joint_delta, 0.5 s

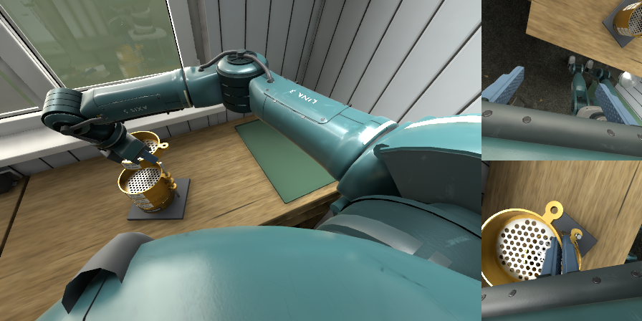R joints 88 -2 -95 71 -105 101 139, 497 10 1018, 15 -34 -93, -92 -39 -1, 4. L joints 143 68 -108 105 -62 114 -140, 355 349 1276, 0 0 -100, 0 -100 0, 110. Torso joints 474. Base. Head -31 51. Camera 96 -38 1397, 55 -32 -77, -51 -86 0

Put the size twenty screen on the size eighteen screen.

R494471501505502508536496 L500500500501500500500500 B500500500
